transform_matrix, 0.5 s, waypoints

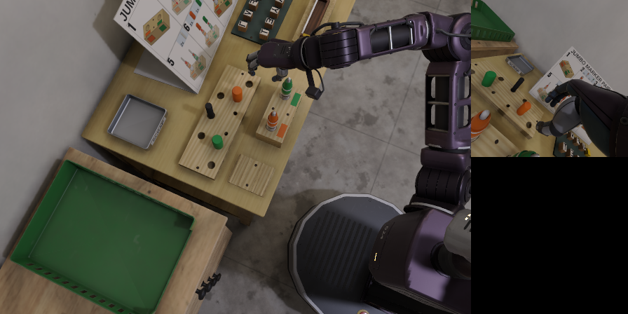R 527 -226 165, 17 2 -98, 98 9 17, 37, tips 13 16 105, 19 66 106, 5 66 105, -8 34 55, -18 33 49. Base. Camera 412 137 920, 13 -21 -97, -91 -41 -3
matrix: -0.087 0.981 0.174 0.527 0.996 0.085 0.016 -0.226 0.001 0.175 -0.985 0.165; gripper: 0.037; thumb: 0.013 0.016 0.105; index: 0.019 0.066 0.106; middle: 0.005 0.066 0.105; ring: -0.008 0.034 0.055; little: -0.018 0.033 0.049
base: 0.000 0.000 0.000

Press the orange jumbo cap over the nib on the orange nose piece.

matrix: -0.087 0.996 0.011 0.589 0.996 0.087 0.000 -0.203 -0.001 0.011 -1.000 0.084; gripper: 0.038; thumb: 0.013 0.014 0.105; index: 0.020 0.065 0.106; middle: 0.006 0.065 0.105; ring: -0.008 0.034 0.056; little: -0.018 0.033 0.050
